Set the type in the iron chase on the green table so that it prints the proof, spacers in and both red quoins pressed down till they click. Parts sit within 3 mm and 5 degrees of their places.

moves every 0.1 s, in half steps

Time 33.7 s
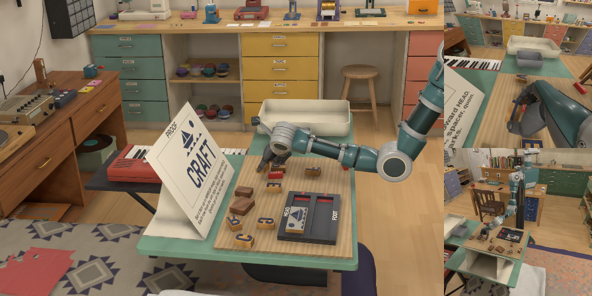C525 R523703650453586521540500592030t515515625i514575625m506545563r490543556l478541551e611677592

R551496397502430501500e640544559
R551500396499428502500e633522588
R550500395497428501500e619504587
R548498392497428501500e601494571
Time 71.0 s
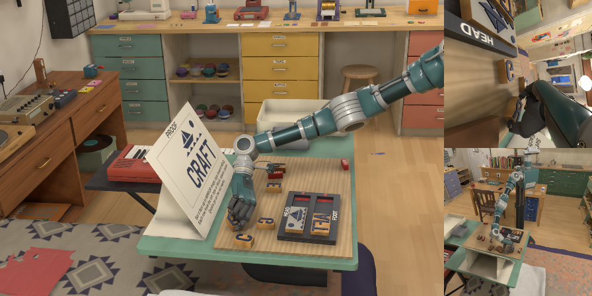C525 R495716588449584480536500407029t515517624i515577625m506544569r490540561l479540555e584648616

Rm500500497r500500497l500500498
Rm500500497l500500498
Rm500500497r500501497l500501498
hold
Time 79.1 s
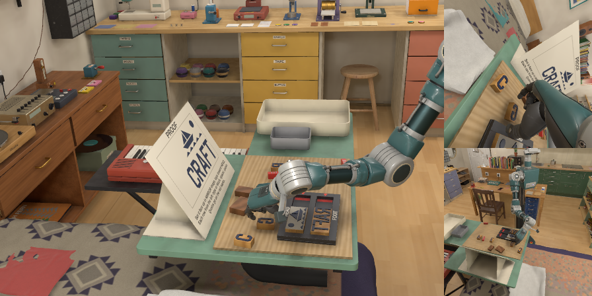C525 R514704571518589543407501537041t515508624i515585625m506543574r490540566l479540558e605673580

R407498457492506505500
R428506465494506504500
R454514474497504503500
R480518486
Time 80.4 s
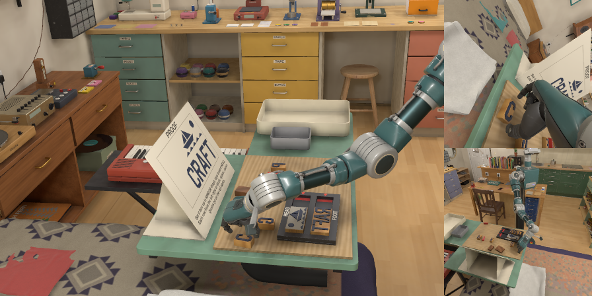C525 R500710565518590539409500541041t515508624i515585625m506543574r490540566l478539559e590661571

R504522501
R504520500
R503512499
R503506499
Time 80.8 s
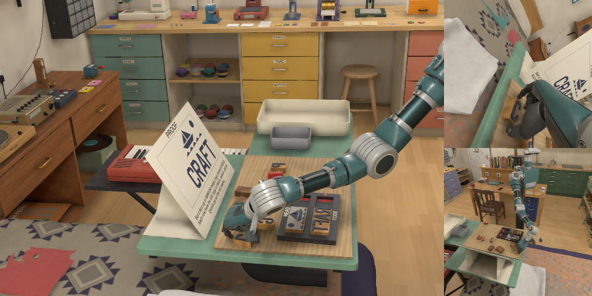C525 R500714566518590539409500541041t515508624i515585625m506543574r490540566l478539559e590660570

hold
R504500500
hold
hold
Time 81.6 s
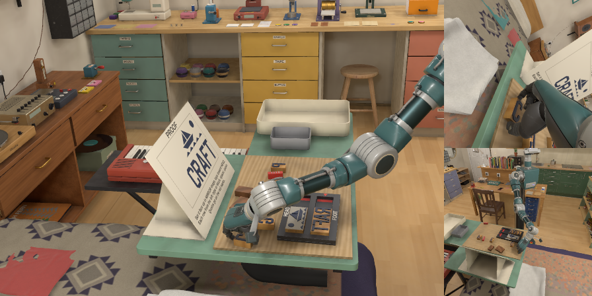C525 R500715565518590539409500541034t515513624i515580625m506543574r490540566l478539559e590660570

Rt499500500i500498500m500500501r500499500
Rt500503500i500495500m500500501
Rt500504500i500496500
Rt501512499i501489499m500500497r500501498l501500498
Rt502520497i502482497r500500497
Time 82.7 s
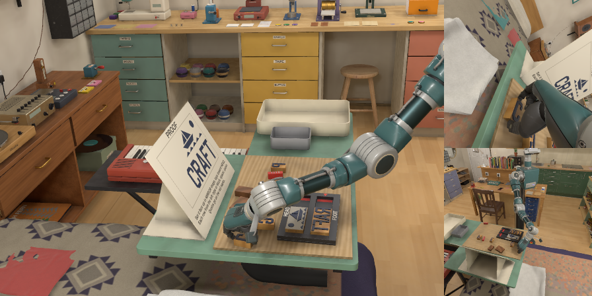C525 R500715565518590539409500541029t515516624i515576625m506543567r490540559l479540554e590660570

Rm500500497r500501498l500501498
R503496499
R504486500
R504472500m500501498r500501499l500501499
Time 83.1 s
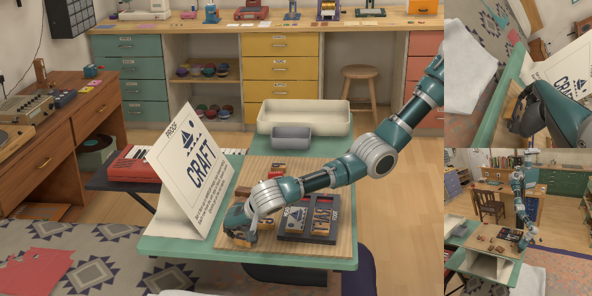C525 R500713565518590539409500541029t515516624i515576625m506543565r490541558l478541552e590661570

R506458502499496502500
R510452506499488502500
R527460515500468500500m500501499r499501499l500501499
R541472522500448500500
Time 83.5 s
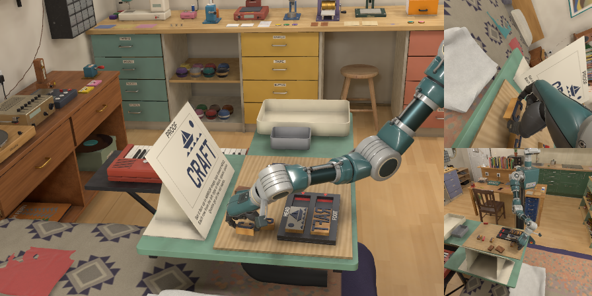C525 R503705567511591541403500526029t515516624i515576625m506545563r490542557l478542551e595666576

R553484529500432500500
R558492533499424502500r500501499e570542624
R560498534497420501500
R560500534497418501500
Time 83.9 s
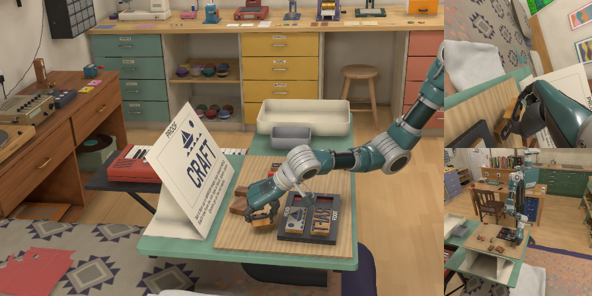C525 R513703574488591541404500471030t515516624i515576625m506545562r490543556l478542551e610675600

R559500536499420502500
R559500536499420502500
R559498536497420501500
R558498538498420499500
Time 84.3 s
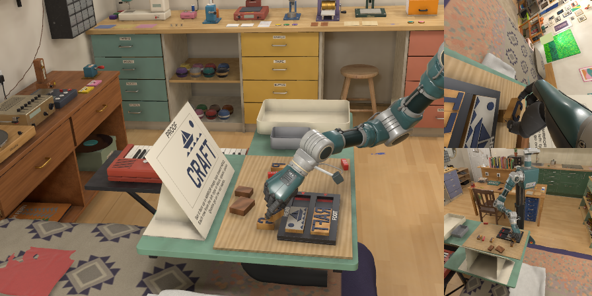C525 R525704580467590527437500422030t515516624i515576625m506545562r490543556l478542551e620668630

R554498538498424499500
R550498537497426501500
R548498538497428501500e489388584
R544498536498432499500e492418553
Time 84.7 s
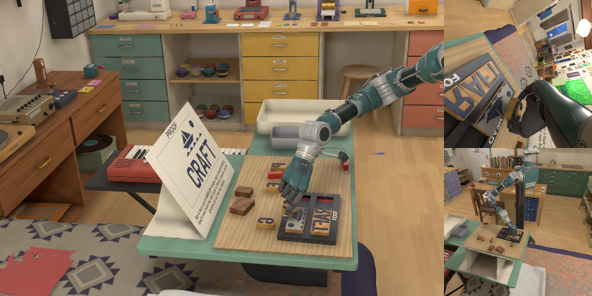C525 R536704586458590506487501401030t515516624i515576625m506545562r490543556l478542551e621645653

R544498536498430499500e502458527
R546498535497424501500e506486511
R548498536497420501500
R550498537499420502500
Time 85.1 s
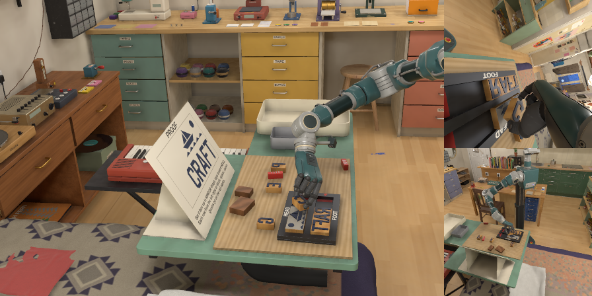C525 R546704592461591483542500409030t515516624i515576625m506545562r490543556l478542551e621639657

R548498536499420502500
R549500534500418500500
R547500533500420500500e460480493
R545500533500422500500t500521496e460478493
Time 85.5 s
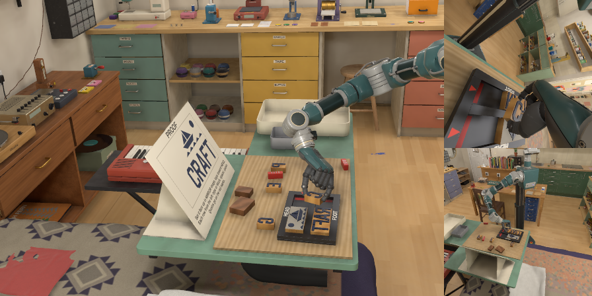C525 R556704598477590464585501448030t515516624i515576625m506545562r490543556l478542551e616637657

R539506528500434500500e466488489
R529518520501452498500e475502486
R519526512503472499500
R509526504502488501500
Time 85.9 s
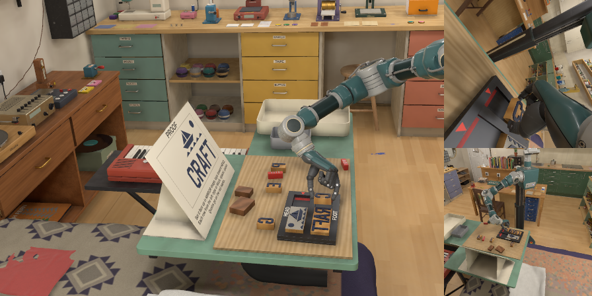C525 R562708602490591459597500476029t514516624i515576625m506545562r490543556l478542551e612636655

R504518500
R503508499
R502500501500500500500
hold
hold
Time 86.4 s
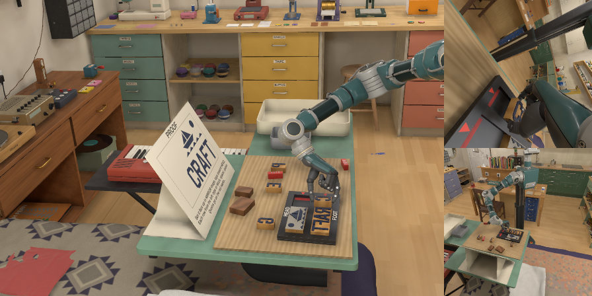C525 R562709602490591459597500476029t514516624i515576625m506545562r490543556l478542551e611637654

hold
R503500499
R504502495
R505504493500502500500
R504506495
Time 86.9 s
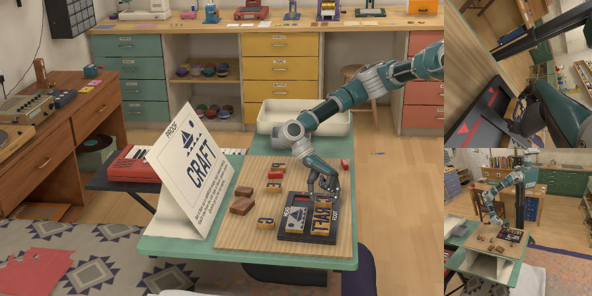C525 R562710601490591459597500476029t514516624i515576625m506545562r490543556l478542551e611638653

R503508497
R503508497
R503506497
R502504494
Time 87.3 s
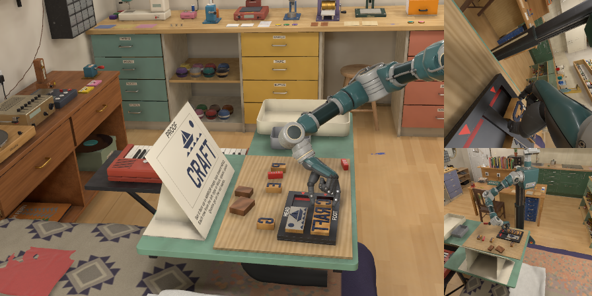C525 R562712601490591459597500476029t514516624i515576625m506545562r490543556l478542551e612639653

R500502494
R500502494
R501502496
hold
R503500499
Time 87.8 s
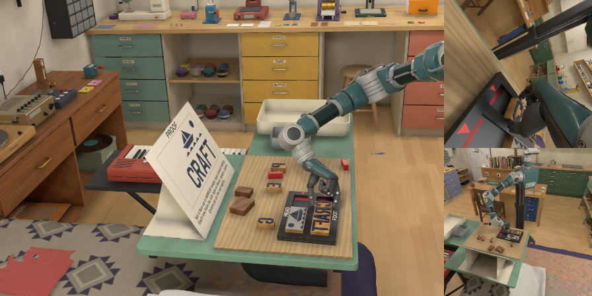C525 R562713600490591459597500476029t514516624i515576625m506545562r490543556l478542551e611640652

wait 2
Rt501511499i501489499
Rt501500500i500499500
Rt500499500i500501500
Rt500498500i500501500
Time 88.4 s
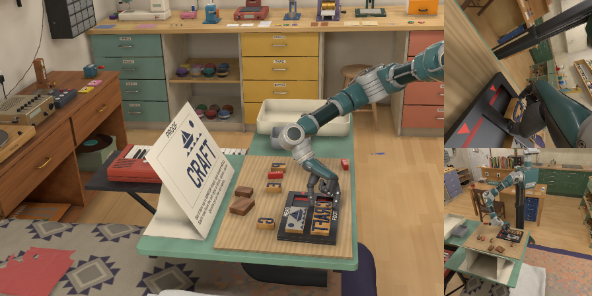C525 R562713600489591459597500476032t514514624i515578625m506545562r490543556l478542551e611640652

R503500499t500498500i500501500
Rt500497500i500502500
Rt500495500i500504500
Ri500503500
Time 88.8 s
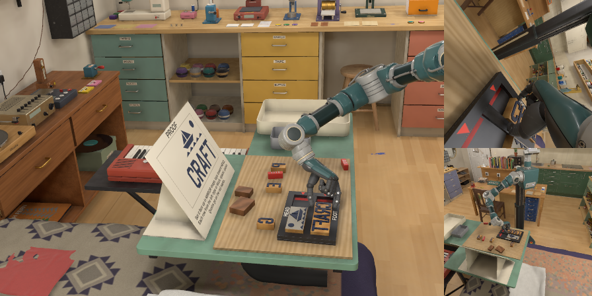C525 R562713600490591459597500476037t513511624i514581626m506545562r490543556l478542551e611640652

Rt501496500
hold
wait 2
R503488499t502497500i500503500m500499505r500500503l501498503
R503476499m500498507r500499504l501497504
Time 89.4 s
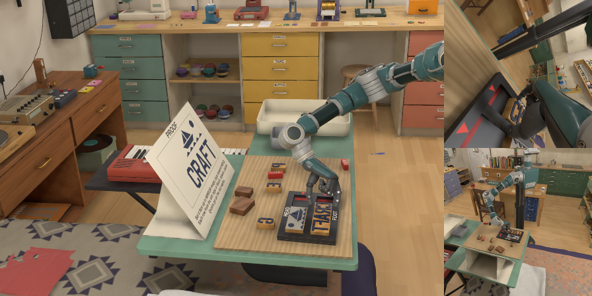C525 R562711600489591459597500476042t515507624i514583626m506544565r490542558l478541552e611640652

R499464502503506499500t501499500m500498507r500498507l500499503
R496460505505514498500t500501500m500500506r500499504l500499502
R485466511510532495500t500502500m500500505r500500504l500500502
R475480516516550491500r500500502
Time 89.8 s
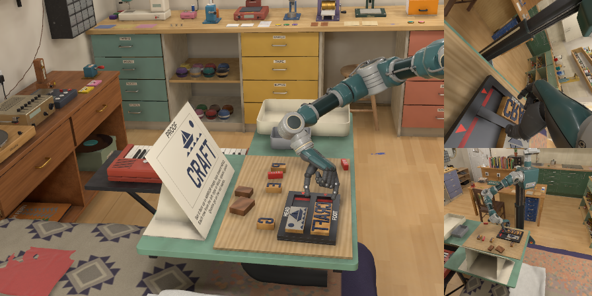C525 R559705602485593466592500460041t515508624i514585625m506543573r490541563l478540556e612635655

R464490520520562486500r500500502l500500502e501482509
R458494520521568485500r500500502e498484506
R457498522520572482500l500500502e497488503
R457498522517572479500r500499501l501500502
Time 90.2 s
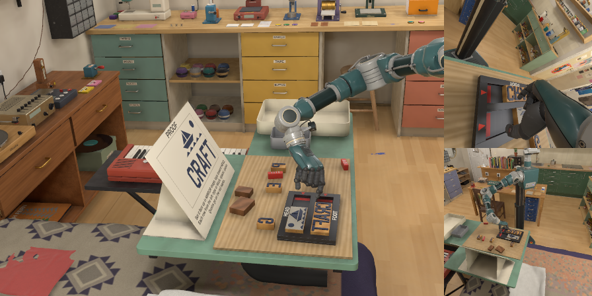C525 R550704607485598488560500420041t515508624i514585625m506543574r490541566l478540558e612632657

R455498521513572477500
R455498521511572476500
R455500523508572473500l500499501
R454500525506572474500
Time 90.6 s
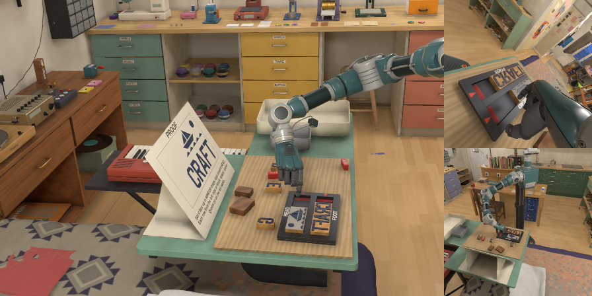C525 R540704613501600499511499401041t515508624i514585625m506543574r490540566l479539560e609632655

R454498525501570475500
R455498528498570473500
R455498528495572474500e487506489
R456500530492572476500e491508490
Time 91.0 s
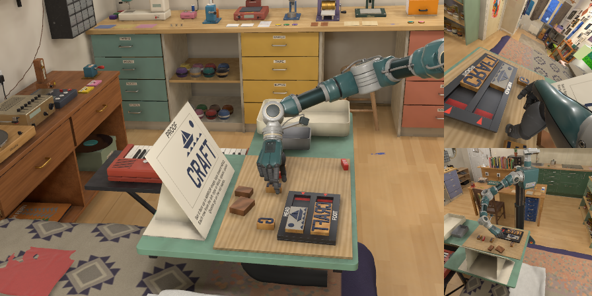C525 R531704619518598492459500409041t515508624i514585625m506543574r490540566l478539560e607633653

R458500531488572476500e493510491
R458500531485572479500e497512492
R458498531483572483500e500512496
R460500532481572484500e506512496
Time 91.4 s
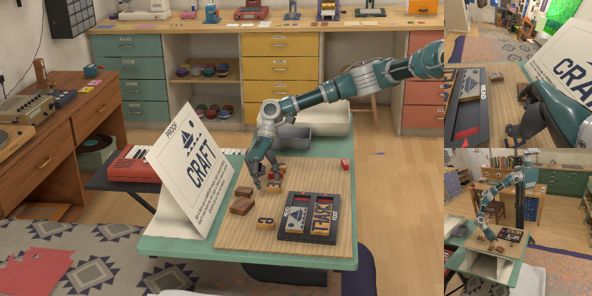C525 R521704625522593469419500442041t515508624i514585625m506543574r490540566l478539560e607635652

R464502533478572485500
R464500533476572489500
R465500534477572493500
R466500532475572497500
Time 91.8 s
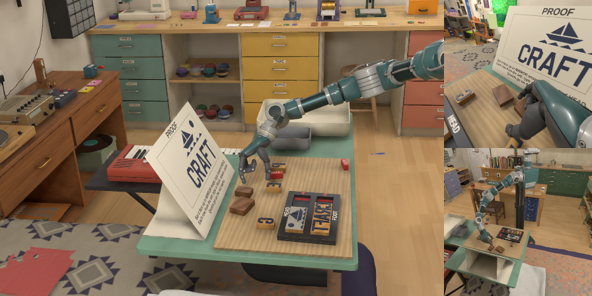C525 R512704631505584446400500491041t515508624i514585625m506543574r490540566l478539560e610637653

R469502531477572499500
R470502527478568502500e521506508
R478508519481552504500e510508502
R487516512488536504500
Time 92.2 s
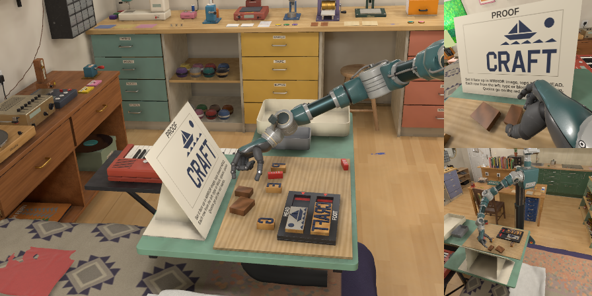C525 R505705636478574437406500533041t515508624i514585625m506543574r490540566l478539560e615638655

R494520504495518502500
R501518498499506502500
R501510498
hold
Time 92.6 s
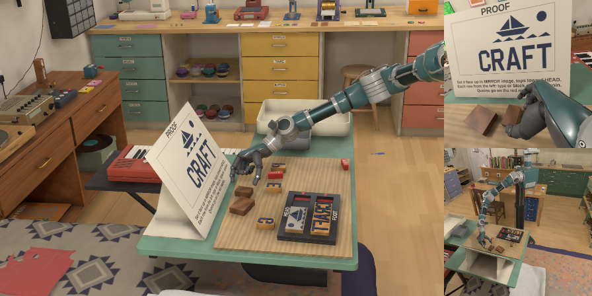C525 R503709636474573437408500538041t515508624i514585625m506543574r490540566l478539560e615642653

hold
hold
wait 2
R505496498
hold
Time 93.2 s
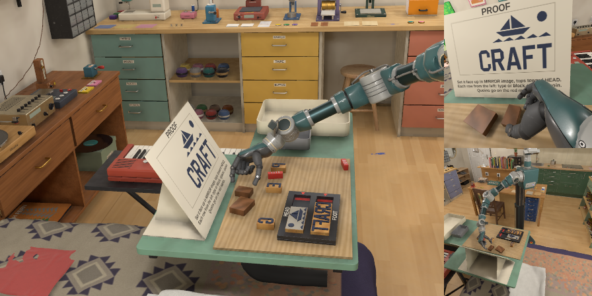C525 R504709636474573437408500538041t515508624i514585625m506543574r490540566l478539560e615642653

hold
hold
R504500495500498500500
R503504493500496500500
R502512490
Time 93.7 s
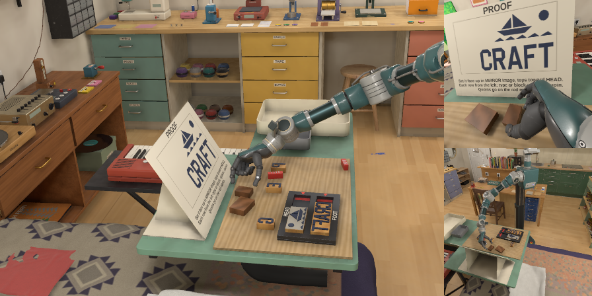C525 R504710635475573437407500536041t515508624i514585625m506543574r490540566l478539560e615642653

R502520488500498500500
R501522486500498500500
R500518489
R501512492
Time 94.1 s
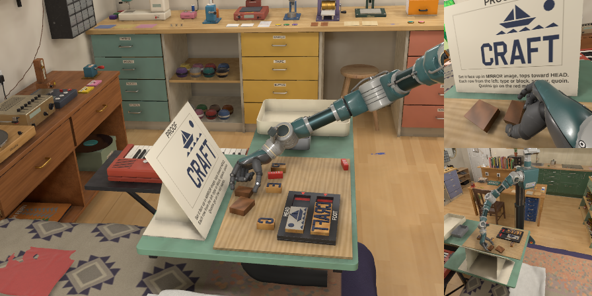C525 R503714633476573436407500536041t515508624i514585625m506543574r490540566l478539560e614647649

R504508495
R503502497
hold
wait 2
Rt500506500i501495500
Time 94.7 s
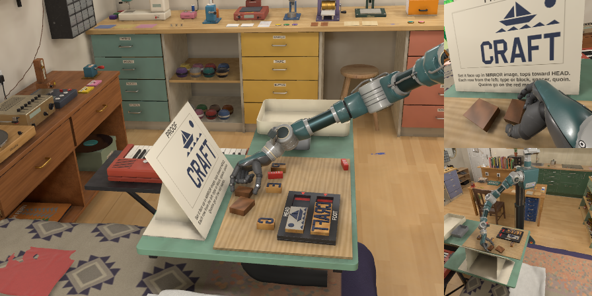C525 R503715633476573436407500536041t515508624i514585625m506543574r490540566l478539560e613648648

Rt500511500i501489500
Rt500503500i501497500
Rt500509499i500492499m500500498r500501498l501501498
Rt501516498i501485498m500500497r500500497
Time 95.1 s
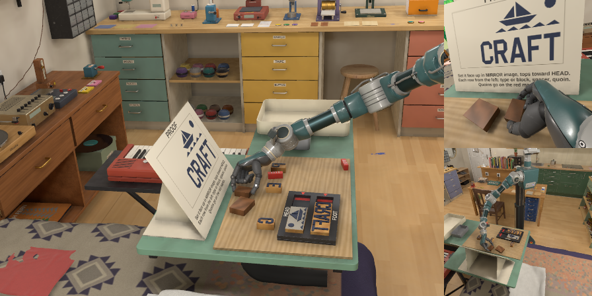C525 R503715633476573436407500536030t515516624i515578625m506543573r490540565l479539559e613648648

Rt501520497i501481497m500500497r500500497l501500497
Ri502482497m500500497r500500497l501500497
Rt502522496i503479496m500500497r500500497
Rm500500497r500500497l500500498
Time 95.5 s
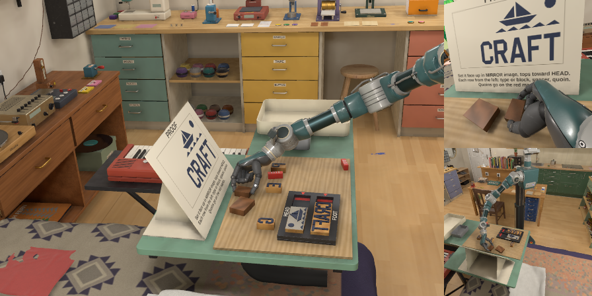C525 R503715633476573436407500536028t515517624i516577626m506543569r490540561l479540555e613648648

Rm500500497r500500497l500500498
hold
Rt502521496m500500497r500501497l500501498
Re504522484
Re508536475
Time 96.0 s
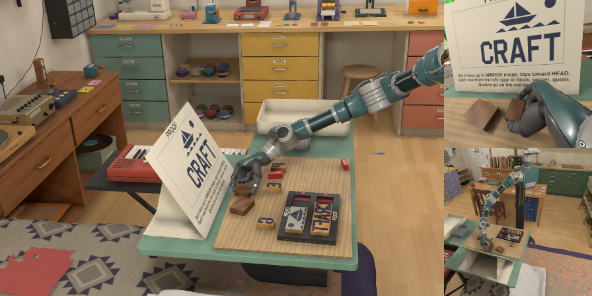C525 R503715633476573436407500536028t515517624i516577626m507543565r490541557l479540553e614649647

Rm500501498r499501499l500501499e507540471
R503496497e506538468
Re503538465
Rm500501499r500502499l500501499e500536461
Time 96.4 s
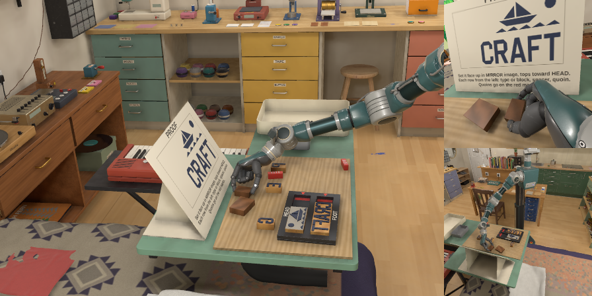C525 R503715633476573436407500536029t515517624i516577626m507544563r490541557l478541552e616657642

R503498497e496534460
R503494497e496526466
R503482497
R504468500
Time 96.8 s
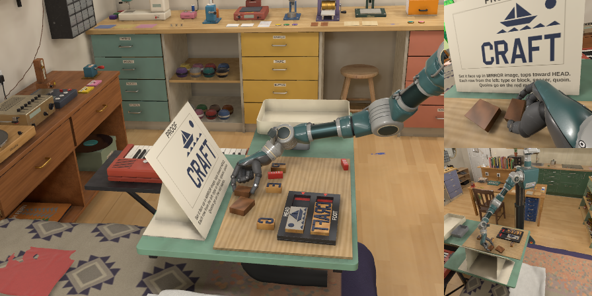C525 R503714633476573436407500536029t515517624i516577626m506545562r490543556l478542551e617662636

R511454500
R526448493499498502500
R554454482499496502500
R582468472500496500500
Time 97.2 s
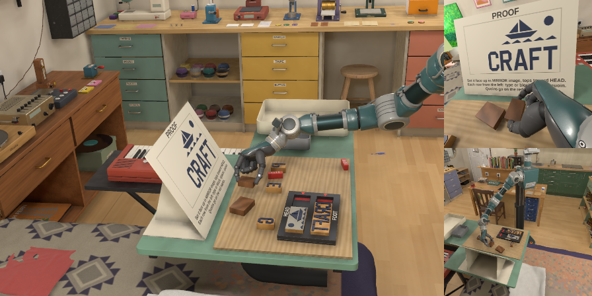C525 R508705631476573436406500535029t515517624i516577626m506545562r490543556l478542551e625660642

R604482463500494500500
R613492458498494499500
R615498457498494499500
R615498457500492500500
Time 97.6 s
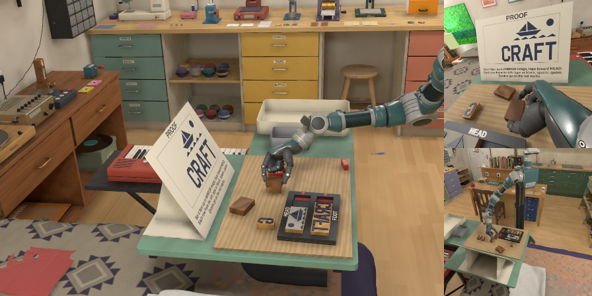C525 R531703623479573436405500532029t515517624i516577626m506545562r490543556l478542551e648661646

R615498457500492500500t503521496i501479496
R612498455497492501500
R607500456
R592506463498494499500
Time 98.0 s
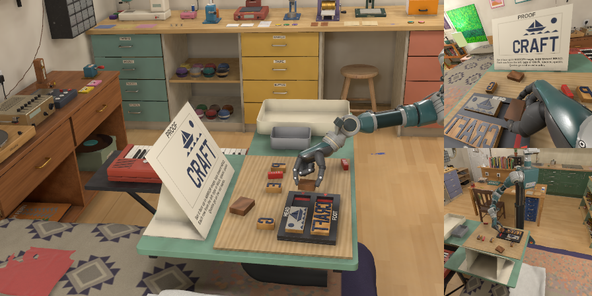C525 R555703614481573435404499527029t516517624i515576626m506545562r490543556l478542551e670660643

R567518472
R537526482500496500500
R514528491
R501522496
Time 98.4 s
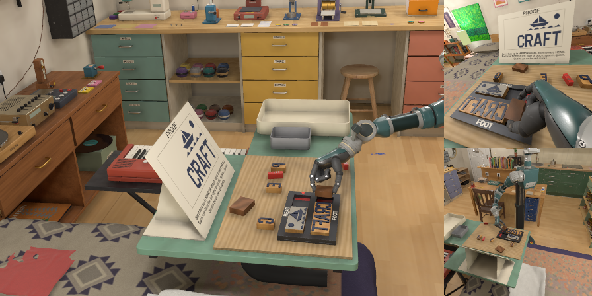C525 R564707610483573434403499525029t516516624i515576626m506545562r490543556l478542551e678659641

hold
R501502496
hold
hold
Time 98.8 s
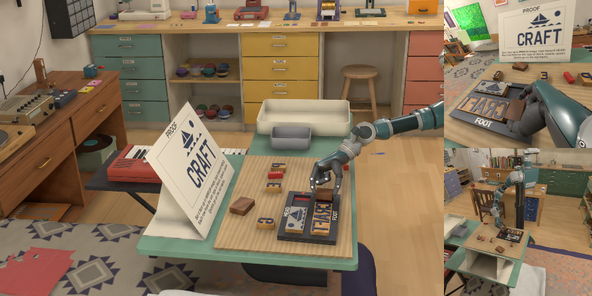C525 R565709610483573434403500524029t516516624i515576626m506545562r490543556l478542551e678659640

hold
hold
R497502497t500521496
hold
R497500497
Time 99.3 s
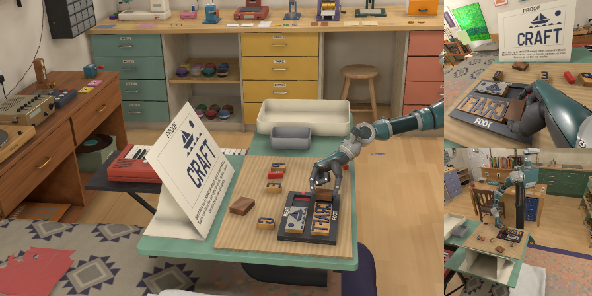C525 R564709610483573434403500524029t515517624i515577626m506545562r490543556l478542551e678659640

hold
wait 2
R500502496
R500506494500498500500
R500508489500496500500
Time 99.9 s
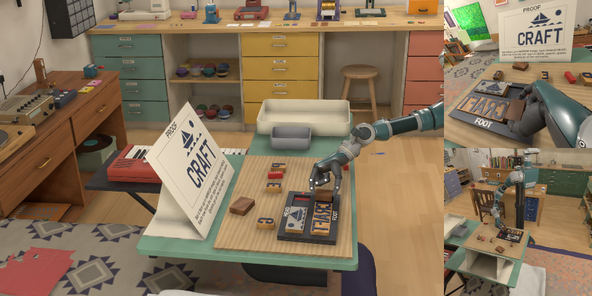C525 R564710609483573434403500524029t515517624i515577626m506545562r490543556l478542551e677660640

R500508489500496500500
R500506489500496500500
R501506492
R500508496
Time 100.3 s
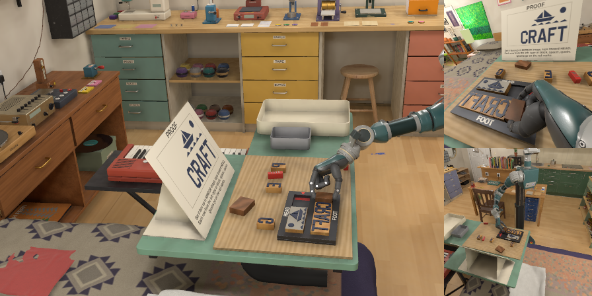C525 R564711608485573433402500521029t515517624i515577626m506545562r490543556l478542551e676660640

R499510497
R500508496
R498504493
R499502491
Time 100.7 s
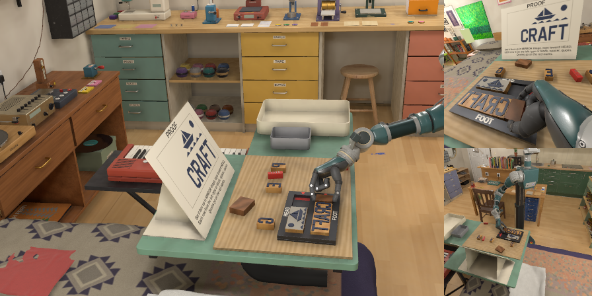C525 R564713607485573433402500521029t515516624i515576626m506545562r490543556l478542551e676661640

R498502493
R500504496
hold
R500504496
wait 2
R499500497
hold
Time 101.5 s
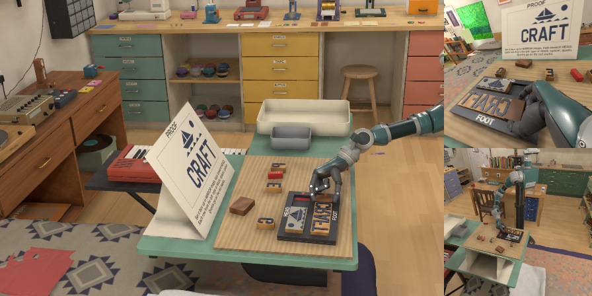C525 R564713607485573433402500521029t515516624i515576626m506545562r490543556l478542551e676661639

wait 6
Rt501515497i501486497
Rt500504500i500496500
Rt500499500i500501500
Rt500499500i500502500
Rt500499500i500502500
Rt500498500i500502500
Rt500496500i500505500m500499502r500499502l500499501
